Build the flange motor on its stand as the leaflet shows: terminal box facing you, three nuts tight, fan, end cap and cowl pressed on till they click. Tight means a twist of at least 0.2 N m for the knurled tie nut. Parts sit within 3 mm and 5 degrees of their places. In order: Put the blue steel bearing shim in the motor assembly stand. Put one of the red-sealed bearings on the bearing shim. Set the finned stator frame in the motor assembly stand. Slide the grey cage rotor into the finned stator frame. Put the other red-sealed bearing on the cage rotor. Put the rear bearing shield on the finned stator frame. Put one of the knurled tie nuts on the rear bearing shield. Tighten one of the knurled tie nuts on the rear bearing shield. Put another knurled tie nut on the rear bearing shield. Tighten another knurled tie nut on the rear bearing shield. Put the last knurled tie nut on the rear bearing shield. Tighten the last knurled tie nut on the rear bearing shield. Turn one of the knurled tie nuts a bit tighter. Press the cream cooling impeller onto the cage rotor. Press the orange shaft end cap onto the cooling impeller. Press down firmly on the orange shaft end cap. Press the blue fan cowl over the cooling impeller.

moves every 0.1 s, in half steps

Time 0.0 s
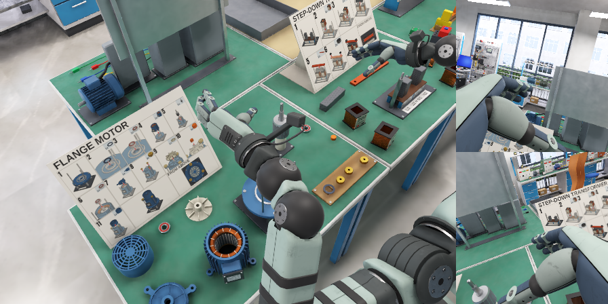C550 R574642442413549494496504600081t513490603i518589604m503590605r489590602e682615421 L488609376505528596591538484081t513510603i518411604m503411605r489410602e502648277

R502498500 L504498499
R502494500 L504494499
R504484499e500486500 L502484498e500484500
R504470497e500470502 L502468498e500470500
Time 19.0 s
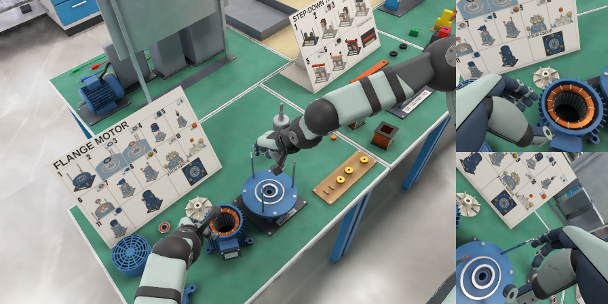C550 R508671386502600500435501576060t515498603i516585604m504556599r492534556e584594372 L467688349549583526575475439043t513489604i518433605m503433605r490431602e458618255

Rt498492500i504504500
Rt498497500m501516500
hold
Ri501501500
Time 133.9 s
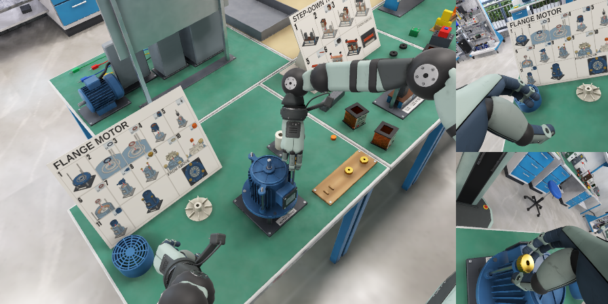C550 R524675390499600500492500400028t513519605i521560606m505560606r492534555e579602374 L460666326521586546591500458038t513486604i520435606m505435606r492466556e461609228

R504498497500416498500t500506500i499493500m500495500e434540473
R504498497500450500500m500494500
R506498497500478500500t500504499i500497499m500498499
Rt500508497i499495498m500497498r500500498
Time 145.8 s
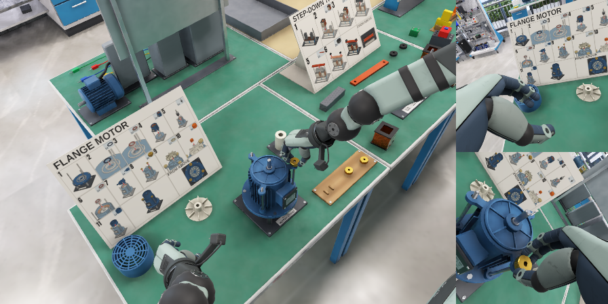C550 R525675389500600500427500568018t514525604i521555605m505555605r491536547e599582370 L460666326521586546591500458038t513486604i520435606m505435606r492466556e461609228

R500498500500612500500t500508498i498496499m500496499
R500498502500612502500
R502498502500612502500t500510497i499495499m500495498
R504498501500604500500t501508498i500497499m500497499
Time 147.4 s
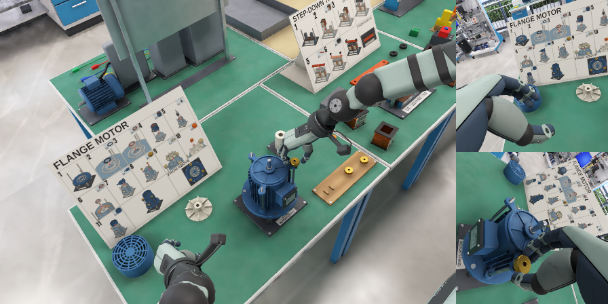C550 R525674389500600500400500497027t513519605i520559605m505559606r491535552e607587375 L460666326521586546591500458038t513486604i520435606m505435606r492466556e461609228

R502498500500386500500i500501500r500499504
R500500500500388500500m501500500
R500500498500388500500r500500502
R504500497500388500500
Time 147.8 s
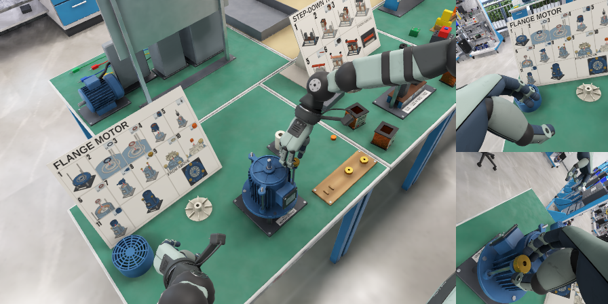C550 R524674389500600500435500424027t513519605i520559605m506559606r491534555e596593377 L460666326521586546591500458038t513486604i520435606m505435606r492466556e461609228

R503498495500388500500
R503500495500388498500
R503500495500388498500
R503498495500398498500t500503499i500498500m500497499
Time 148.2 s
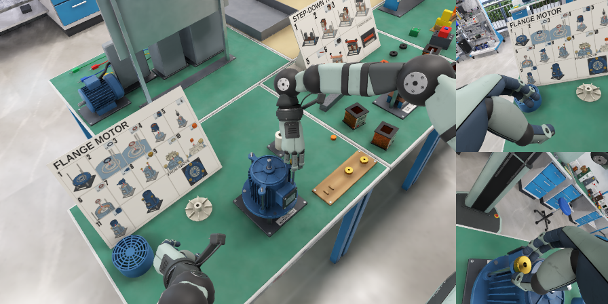C550 R524674389500600500510500401027t513519605i520559605m506559606r491534555e577603374 L459666326521586546591500458038t513486604i520435606m505435606r492466556e461609228

R504498497500430500500t500506499i500496500m500494499
R504500497500464500500i500496500
R506500499500486500500t499499500i500496500m500497500
Rt500504499i499499499m500499499
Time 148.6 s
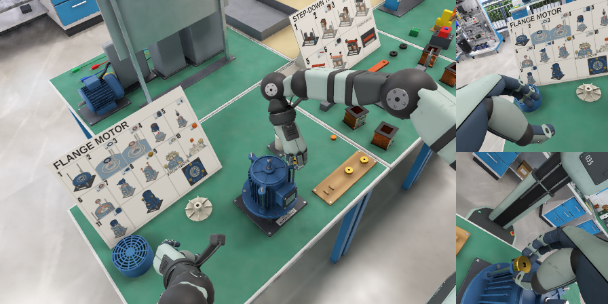C550 R524674389500600500535500406021t513521604i520555605m506555605r491534555e570607371 L460666325521586546591500458038t513486604i520435606m505435606r492466556e461609228

Rt500510498i499497499m499497499r500500498
Rt501515496i499496499m499495498
Rr500500498
Ri499494499m500494498r500500498
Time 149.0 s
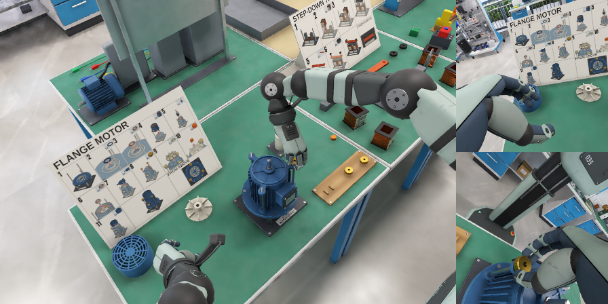C550 R524675389500600500535500406019t513524604i520556605m505555605r491534553e570607371 L459666326521586546591500458038t513486604i520435606m505435606r492466556e461609228

R504498497500528500500r500500498
R504498497500572500500r500500498
R506498499500602500500t501509498i500496499m500496499r500500498
R506498499500612502500r500500498
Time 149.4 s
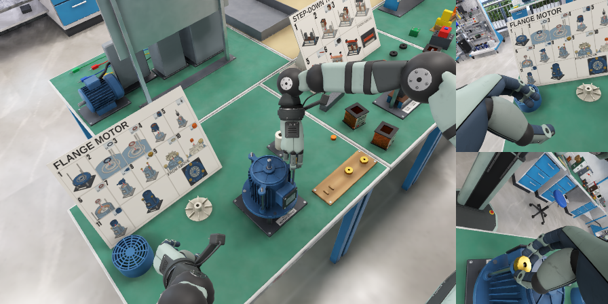C550 R524674389500600500482500402019t512524604i520555605m505555605r491534551e579602374 L460666326521586546591500458038t513486604i520435606m505435606r492466556e461609228

R504500499500612502500r500500498e592458521
R504498499500612500500t502511497i499495499m500494498r500501498
R504498499500612500500t502513497r500501498
R502498500500612502500t503513496i499494498m500493497r500501498
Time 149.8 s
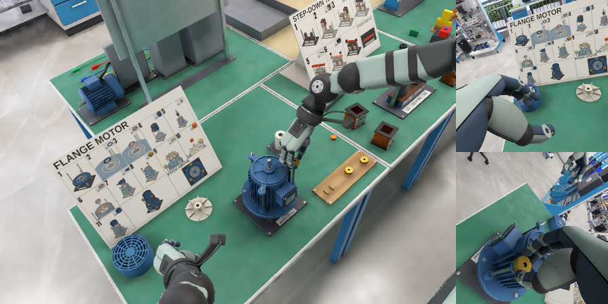C550 R524674389501600500422500438018t512524604i520555605m505555605r491535549e598593377 L460666326521586546591500458038t513486604i520435606m505435606r492466556e461609228

R502498500500612502500
R502498500500610500500r500501499
R502498500500610500500e508478487
R502498500500612502500
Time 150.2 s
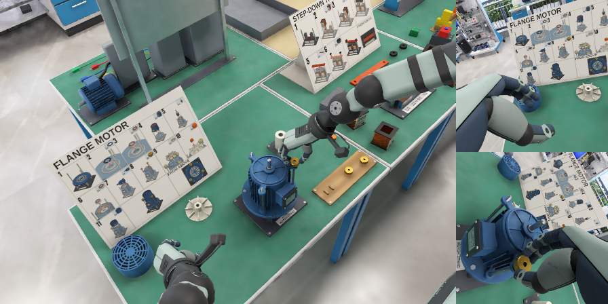C550 R525675389501600500403501524018t513524604i520555605m505555605r491536547e607587375 L460666326521586546591500458038t513486604i520435606m505435606r492466556e461609228

R502498500500612502500
R500498500500610500500
R500498498500610500500t501510498i499494499m500494498
R500498498500612500500t501508498i499495499m500495498
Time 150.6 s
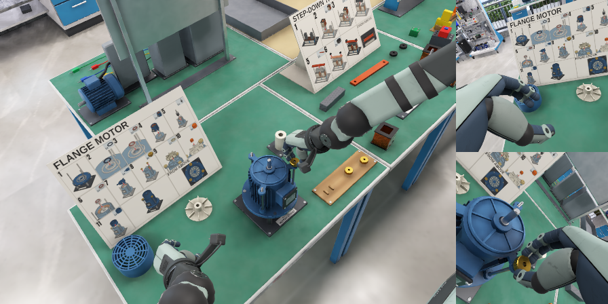C550 R525675389500600499450501587018t513524604i520555605m505555605r491536547e591581366 L460666326521586546591500458038t513486604i520435606m505435606r492466556e461609228

R500498500500612500500t501509498
R502498500502612500500t502511497i499495498m500494498
R502498500502592500500t501506499i499498499m500497499
R502498500500556502500t501500500i500501500m500501500
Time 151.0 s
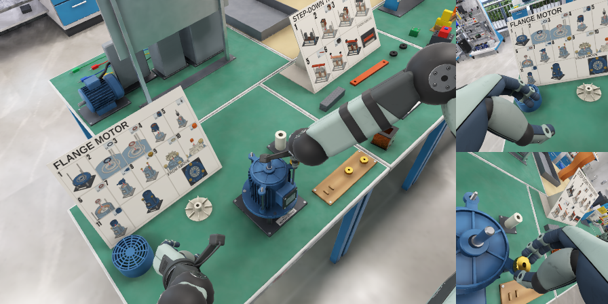C550 R524674389500600501518499598019t512523604i520555605m506555605r491536547e570584356 L459666325521586546591500458038t513486604i520435606m505435606r492466556e461609228

R502500500498498502500t501500500
R504500499498436500500t501499500i500502501m500501500
R506500499500400500500t500499500i500502500e585474545
R506500499500390500500t500498500i500502500m500501500
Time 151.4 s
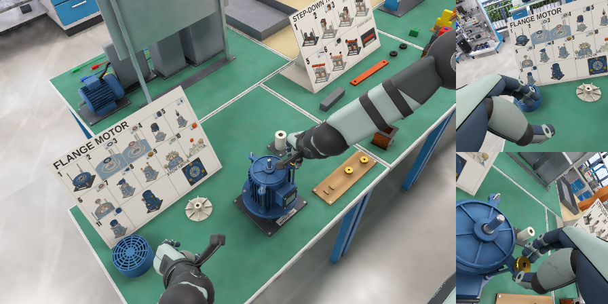C550 R525674389500600500472500596022t513522604i520557605m506557605r491536547e578581360 L460666325521586546591500458038t513486604i520435606m505435606r492466556e461609228

R504500501500390500500i500502500m500502500
R502498502500390500500
R502498500500388500500t500499500r500499502e605532558
R502498500500388502500r500499504
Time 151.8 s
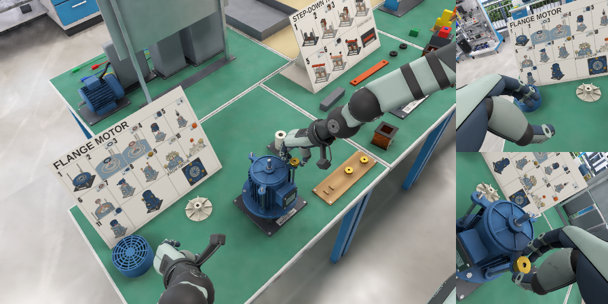C550 R524674389501600500411501546025t513520604i520559605m506559605r491536548e600583371 L460666326521586546591500458038t513486604i520435606m505435606r492466556e461609228

R504500501498388502500r500499504
R502500502498386500500r500499505
R502500500500386500500r500499504
R502500498500388500500r500499504
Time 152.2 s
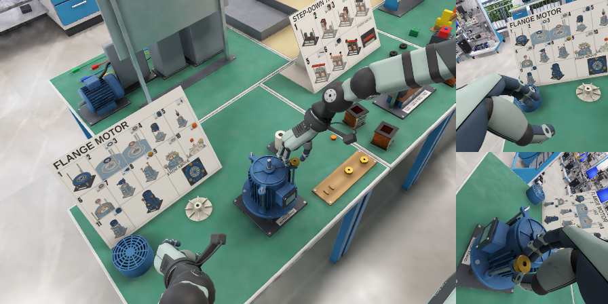C550 R525675389500600500406500466026t513520604i520559605m506559605r491534554e605590377 L460666326521586546591500458038t513486604i520435606m505435606r492466556e461609228

R502500498500388500500t500499500
R502498498500388500500
R502500498500388500500
R502500498500388500500
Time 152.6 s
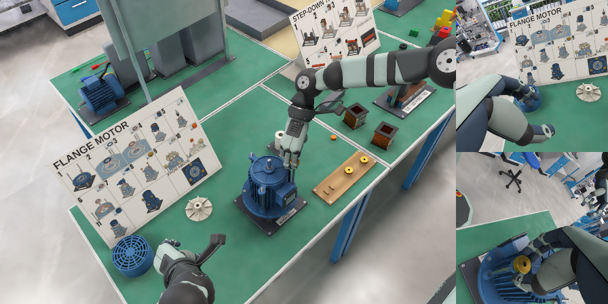C550 R524674389500600500451500413026t513519604i520559605m506559605r491534556e589596376 L460666326521586546591500458038t513486604i520435606m505435606r492466556e461609228

R504500497500388500500
R503498495500390498500i500499500
R503498495500412498500t500504500i500496500m500496500
R503498495500446498500t500505500i500495500m500495500
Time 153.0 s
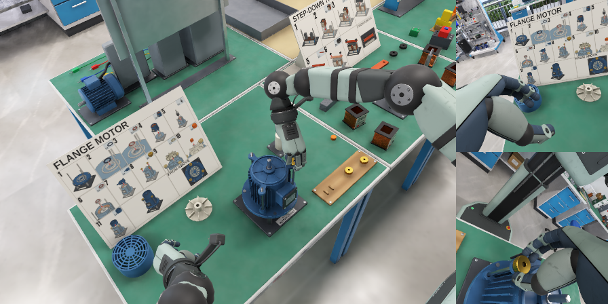C550 R524674389500600500529500404023t513521604i520557606m506557605r491534556e572606372 L459666326521586546591500458038t513486604i520435606m505435606r492466556e461609228

R506498499500476500500m500495500
R506500499t500501500i500498500m500499500
Rt500507499i499496499m500498499r500500499
Rt501512497i499494498m500496498r500500497
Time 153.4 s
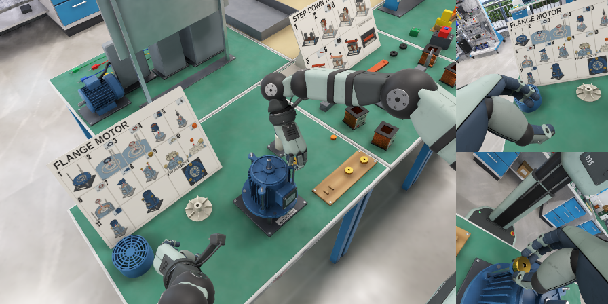C550 R524674389500600500535500406020t513522605i520555606m505555605r491534555e570607371 L460666325521586546591500458038t513486604i520435606m505435606r492466556e461609228

Rt501515496i499493498m500495498
Rt501516496i499492498m499493498
R504498497500510500500t501515496r500500498
R504498499500550500500r500500498
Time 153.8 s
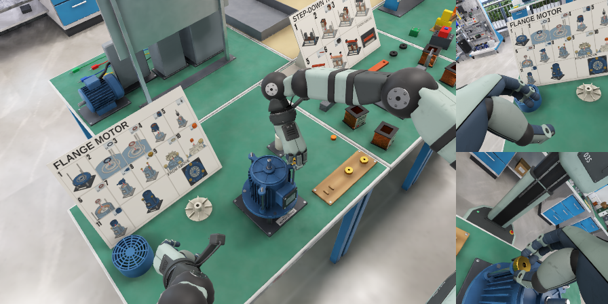C550 R524674389500600500528500404018t512523605i520554606m505554605r491534552e571607371 L459666326521586546591500458038t513486604i520435606m505435606r492466556e461609228

R504500499500590500500m500493497r500500498
R506500499500610502500t501510497i499494498m500496498r500500498
R506500499500612502500t502510497r500501498
R504498501500612500500t503511497m500495498r500501498e594462519
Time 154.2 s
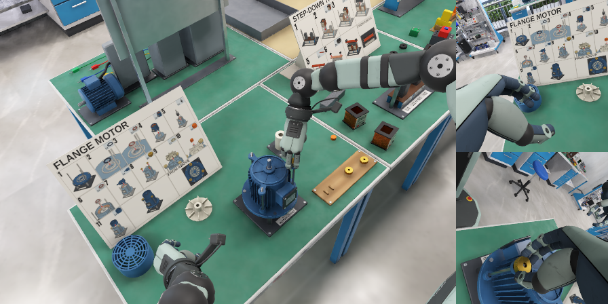C550 R524675389500600500453500412018t511523604i520554605m505554605r491534549e586597376 L460666326521586546591500458038t513486604i520435606m505435606r492466556e461609228

R502498502498612500500t504513496i499493498m500493498r500501498
R504498501500610502500t504515496i498492498r500501498
R504498499500612502500
R504498499500612500500t503514496m500493497r500501499
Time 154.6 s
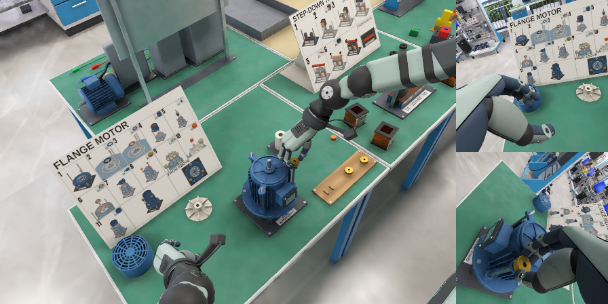C550 R524675389500600500403500474018t512524604i520555606m505554606r491536547e604591377 L460666326521586546591500458038t513486604i520435606m505435606r492466556e461609228

R502498500500612500500
R502498500500612500500
R502498500500612500500
R502498498500610502500e428470466
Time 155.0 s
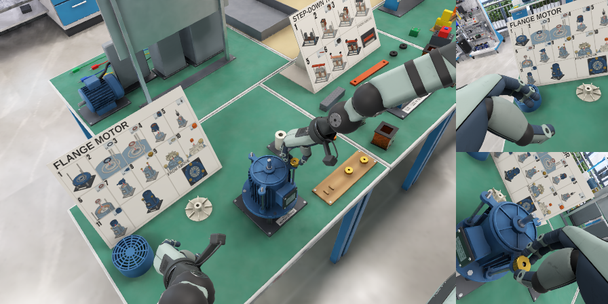C550 R525675389501600499410501544018t513524604i520555606m505554605r491536547e603584373 L460666326521586546591500458038t513486604i520435606m505435606r492466556e461609228

R502498498500610502500
R500498498500610500500
R500498500500612500500
R500498500502612500500
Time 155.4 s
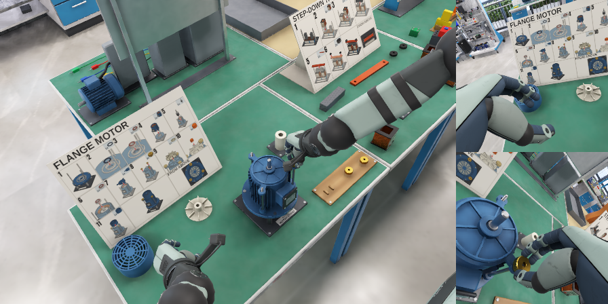C550 R525675389500600499479500598018t512524604i520554606m505554605r491536547e582581362 L460666325521586546591500458038t513486604i520435606m505435606r492466556e461609228

R502498500502606500500t502510497i499494498m500495498
R502498500500574500500t501503500i500498500m500499500
R502498500500530500500t501500500i500501500m500501500e471510480
R504498499500466500500t501500500i500501500
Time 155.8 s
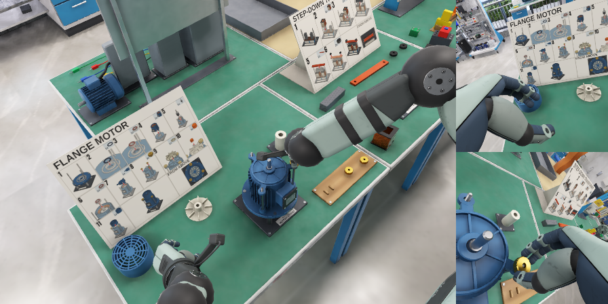C550 R524674389500600500518500598020t512522605i520555606m505555606r491536547e568585355 L459666326521586546591500458038t513486604i520435606m505435606r492466556e461609228

R504498499500416500500t501500500i500502500m500501500
R504500499498392500500t500499500i500502500m500501500
R504500501498388500500t500497500i500504500m500503500
R504500501500388502500
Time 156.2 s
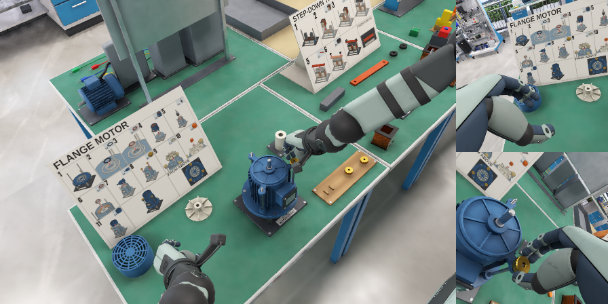C550 R525674389501600500453501588023t513521605i520558606m505557606r491536547e586579363 L460666325521586546591500458038t513486604i520435606m505435606r492466556e461609228

R502500500500390502500r500499501
R502500500500388500500r500499504
R502498502500388500500r500498505
R504498501498388500500r500498505
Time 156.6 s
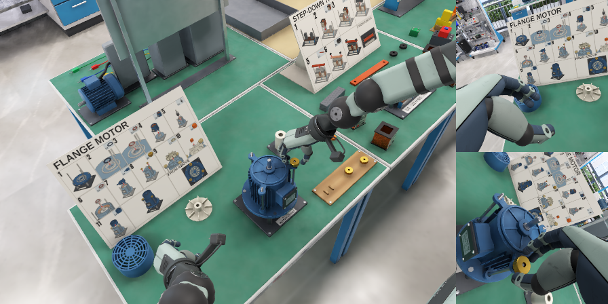C550 R525674389501600500401501517027t513519605i520560606m505559606r491534551e604584373 L460666326521586546591500458038t513486604i520435606m505435606r492466556e461609228

R502500500498388500500r500499504
R502500500500386502500i500499500r500500503
R502500500500386502500r500500502
R502500500500388500500
